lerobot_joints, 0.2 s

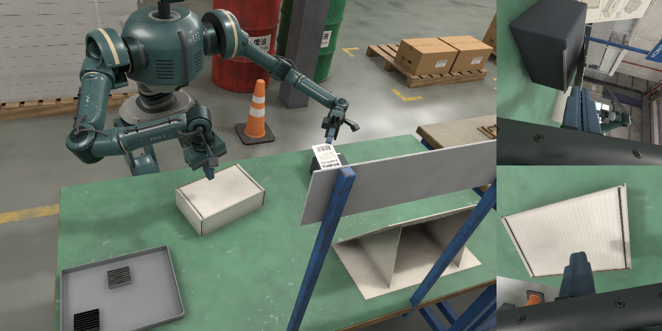R joints 68 33 -62 99 79 -99 62, 468 -112 944, 0 18 -98, -4 -98 -18, 0. L joints 14 55 -13 65 141 -71 -8, 503 395 885, 52 -83 -17, 8 -15 98, 0. Torso joints 379. Base. Camera 1131 -572 1679, -56 51 -65, 62 78 9
{"right_j1.pos": 67.9, "right_j2.pos": 33.5, "right_j3.pos": -61.7, "right_j4.pos": 99.4, "right_j5.pos": 78.9, "right_j6.pos": -98.8, "right_j7.pos": 62.4, "right_grip.pos": 0, "left_j1.pos": 14.3, "left_j2.pos": 55.3, "left_j3.pos": -12.8, "left_j4.pos": 64.6, "left_j5.pos": 140.6, "left_j6.pos": -70.7, "left_j7.pos": -8.0, "left_grip.pos": 0, "t1.pos": 379.2, "forward.pos": 0.0, "left.pos": 0.0, "turn_left.pos": 0.0}

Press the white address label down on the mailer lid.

{"right_j1.pos": 67.9, "right_j2.pos": 33.5, "right_j3.pos": -61.7, "right_j4.pos": 99.4, "right_j5.pos": 78.9, "right_j6.pos": -98.8, "right_j7.pos": 62.4, "right_grip.pos": 0, "left_j1.pos": 2.8, "left_j2.pos": 56.9, "left_j3.pos": -6.1, "left_j4.pos": 82.3, "left_j5.pos": 139.5, "left_j6.pos": -58.3, "left_j7.pos": -1.7, "left_grip.pos": 0, "t1.pos": 379.1, "forward.pos": -0.1, "left.pos": 0.0, "turn_left.pos": 0.0}
